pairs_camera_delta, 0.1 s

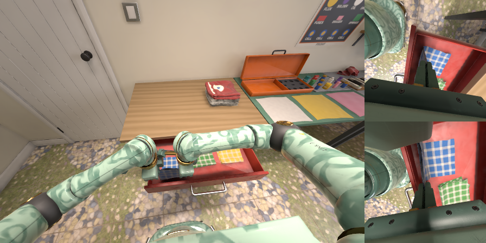R -1 205 527, -9 63 77, -14 -77 62, 3. L -109 211 523, 7 61 79, -14 -78 61, 3. Base. Head -8 48. Camera 1346, 0 -67 -74

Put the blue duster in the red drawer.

R: position x=+3 y=+21 z=+9 rotation rx=-1.0 ry=+0.0 rz=+0.0 grip=-3 | L: position x=+0 y=+21 z=+10 rotation rx=-1.0 ry=+0.0 rz=+0.0 grip=-1 | base forward=+0 left=+0 turn_left=+0.0
